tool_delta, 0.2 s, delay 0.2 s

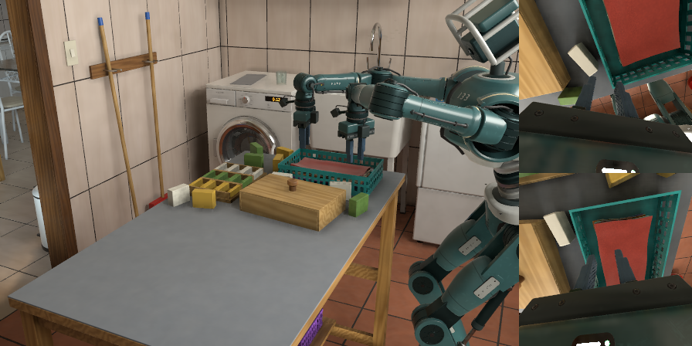R 147 552 1756, 1 100 2, 37 -2 93, 32. L 298 558 1617, 1 100 1, 86 -2 51, 33. Base. Camera 693, 0 35 94, 100 1 0

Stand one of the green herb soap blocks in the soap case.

R495503494501501496503 L474483498502500529505 B500500500
